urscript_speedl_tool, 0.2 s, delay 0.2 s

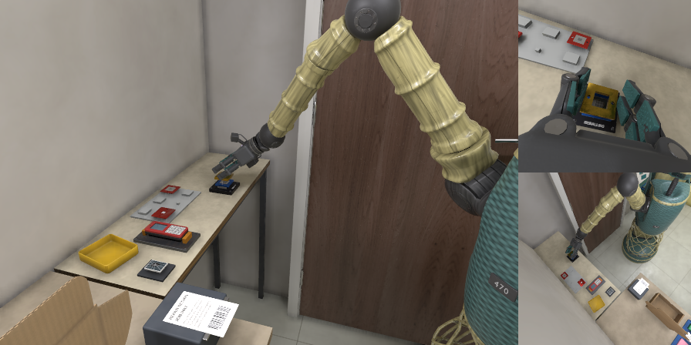R -124 467 1118, -74 63 23, 29 -1 96, 55. Base. Camera 548, 0 39 92, 100 -1 0

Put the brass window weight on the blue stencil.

speedl(in_tool([-0.010, 0.003, 0.011, 0.04, 0.00, -0.03]), a=5)
rq_move(143)
set_base([0.000, 0.000, 0.00])
